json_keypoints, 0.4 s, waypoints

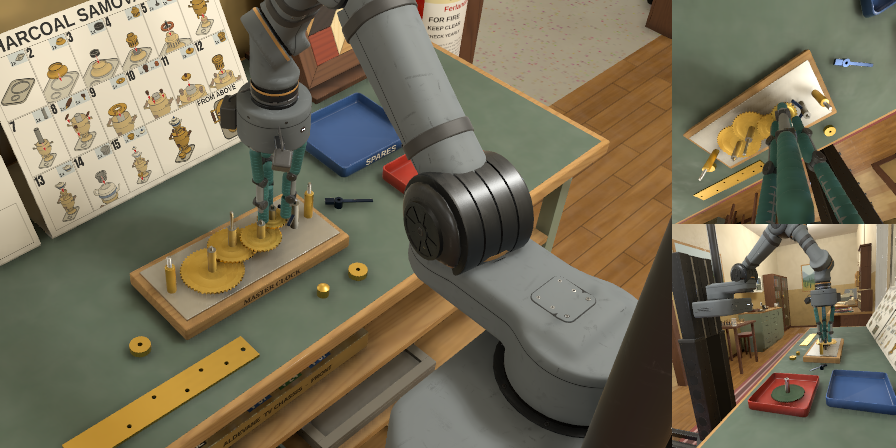R 604 -89 78, 0 0 -100, 14 -99 0, 24. Base. Camera -181 618 1017, 50 -54 -67, -70 -71 5
{"arm": {"points": [603.2, -89.3, 197.8, 600.6, -67.2, 77.8, 606.6, -111.0, 77.8]}, "base": [0.0, 0.0, 0.000]}

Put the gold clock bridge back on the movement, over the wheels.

{"arm": {"points": [597.3, -75.9, 246.8, 591.8, -34.1, 126.8, 603.5, -117.5, 126.8]}, "base": [-0.4, 0.0, 0.000]}
